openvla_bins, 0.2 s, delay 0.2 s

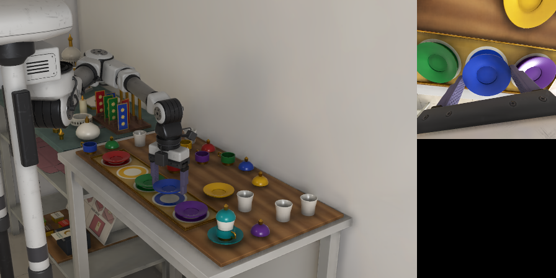R -112 132 1668, -1 93 36, 83 21 -51, 90. Base. Camera 1555, 1 -93 -37

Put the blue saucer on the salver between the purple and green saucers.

129 137 132 128 128 128 196 128 128 128
